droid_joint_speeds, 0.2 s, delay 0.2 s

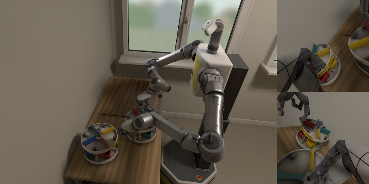R joints 64 12 -81 117 26 -96 90, 471 163 244, 0 0 -100, 94 34 0, 16, tips 15 28 134, 17 72 135, 7 49 68, -11 46 60. L joints 6 78 -22 125 58 -49 22, 527 407 237, 0 0 -100, -91 42 0, 65, tips 12 -10 134, 25 -91 135, 7 -91 135, -11 -43 71. Torso joints 811. Base. Camera 394 1145 1129, 9 -80 -59, -99 -12 2

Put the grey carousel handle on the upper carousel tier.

[-0.04, -0.02, -0.08, -0.07, -0.08, 0.04, 0.00, 0.99, 0.000, -0.005, 0.002, 0.000, 0.000, 0.000, 0.000, 0.000, 0.000, 0.000, 0.000, 0.000, 0.00, 0.00, 0.00, 0.00, 0.00, 0.00, 0.00, 0.37, 0.000, 0.000, 0.000, 0.000, 0.000, 0.000, 0.000, 0.000, 0.000, 0.000, 0.000, 0.000, 0.000, 0.000, 0.000, 0.00]
